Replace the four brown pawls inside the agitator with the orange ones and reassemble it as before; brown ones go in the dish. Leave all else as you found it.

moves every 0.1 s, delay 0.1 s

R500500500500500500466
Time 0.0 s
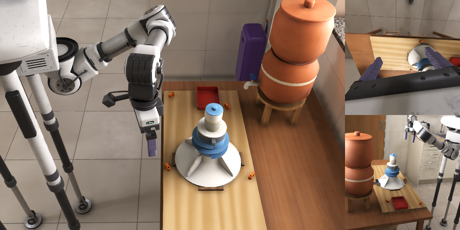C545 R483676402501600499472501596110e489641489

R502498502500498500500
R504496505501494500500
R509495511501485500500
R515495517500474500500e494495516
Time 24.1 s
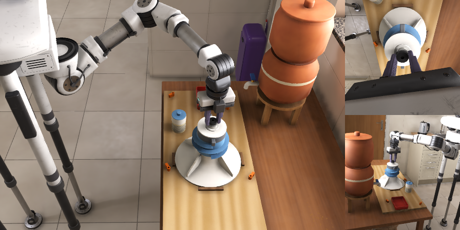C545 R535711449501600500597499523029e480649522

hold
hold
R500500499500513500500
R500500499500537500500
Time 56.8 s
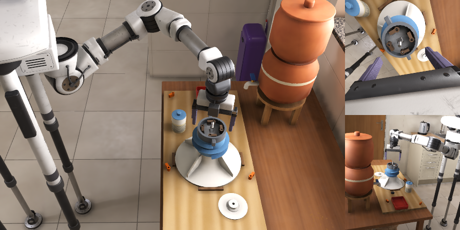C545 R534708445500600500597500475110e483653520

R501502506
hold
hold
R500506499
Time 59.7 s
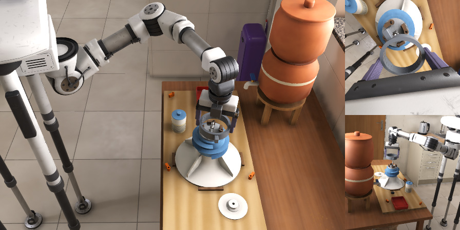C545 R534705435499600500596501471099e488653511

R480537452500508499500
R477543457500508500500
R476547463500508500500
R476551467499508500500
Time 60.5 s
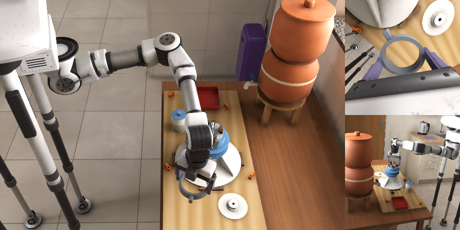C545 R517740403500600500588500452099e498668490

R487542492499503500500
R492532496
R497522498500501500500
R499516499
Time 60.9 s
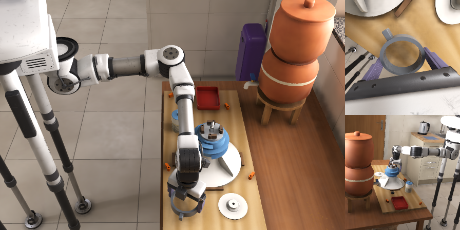C545 R512757399500600500585500447099e500677486

R501509500
R501505500
R500502500
hold
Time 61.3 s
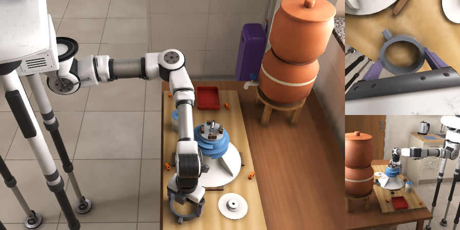C545 R512762398500600500585500447099e500680485

hold
hold
R500501500500500500511
hold
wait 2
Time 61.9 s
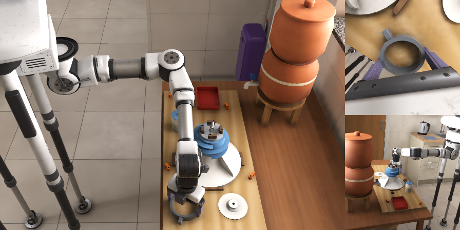C545 R511762398500600500585500447110e500680485

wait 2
R500498500
R500496500
R500490500
R500484500
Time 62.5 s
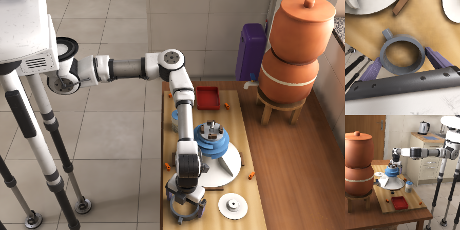C545 R511762398500600500585500447110e500679485

R503473504500498500500
R508462511500496500500
R514453520500493500460
R519448529500489500460e492476527
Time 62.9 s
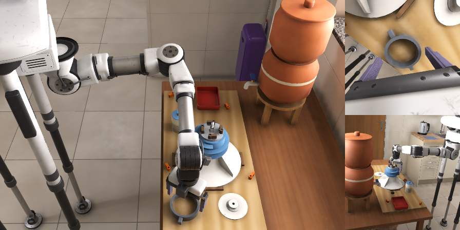C545 R513749401500600500587500450110e499671490

R523448536500486500460
R526450540500484500460
R527452542501482500460
R528455544501482500460
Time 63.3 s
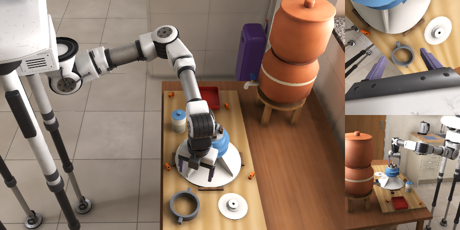C545 R521731414500600499594500465080e495664500

R530458546500483500460
R531462548500484500468
R530468547500486500500
R528477543501490500500
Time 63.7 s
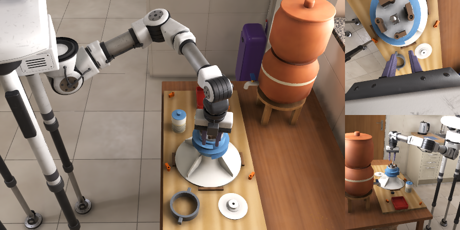C545 R533714432500600499599500488024e489655511

R522488534500494500500
R514498522500497500500
R507503511500498500500
R503503504
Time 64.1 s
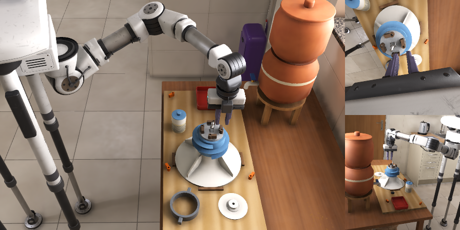C545 R542707446500600499600500499021e485653516

hold
hold
hold
R500505500
R500511500
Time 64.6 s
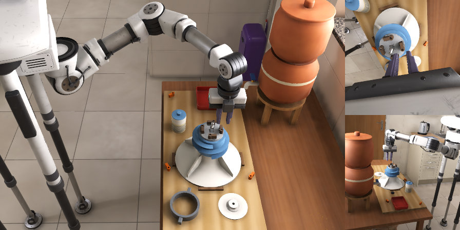C545 R543708447500600500600500500021e485654517

R500519500
R500524500
R500523499
R500517499
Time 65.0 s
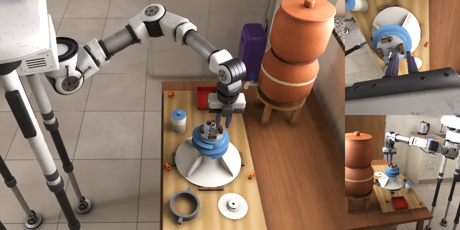C545 R543715447500600500600500500021e486656517

R500511500
R500507500500500500488
hold
hold
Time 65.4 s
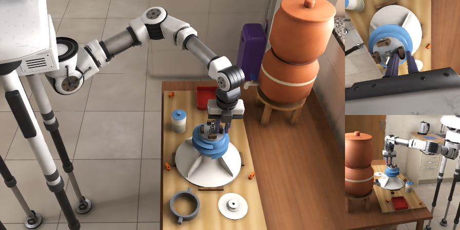C545 R543720447500600500600500500021e487659518

hold
hold
R500497500500500500496
R500493500e500500500
R500486500e500498499
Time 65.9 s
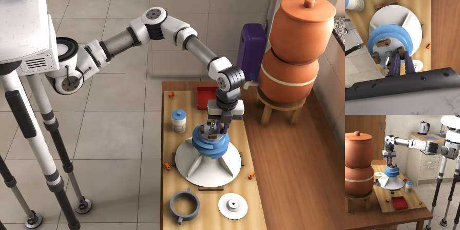C545 R543720447500600500600500500012e487659517

R501482502
R503481509
R506483519
R508492534
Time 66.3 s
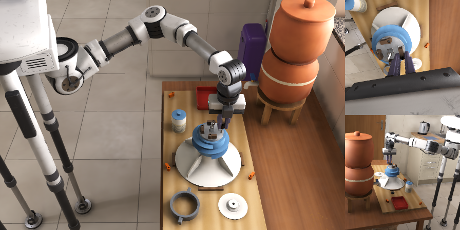C545 R544714448500600500600500500012e486657518

R509502547
R508512556
R505518559
R501524559
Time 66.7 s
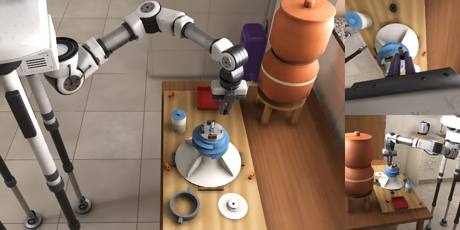C545 R547713465500600500600500500012e481657527

R498528557500501500500
R495530555
R492532554
R489534552
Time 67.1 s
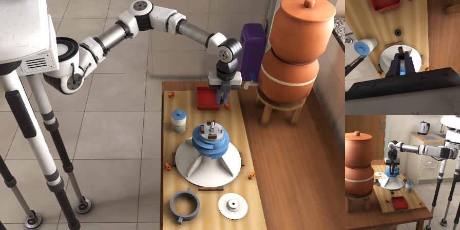C545 R547724488500600500600500499012e472663539

R486536550
R485537547
R484538544e475522521
R484535536
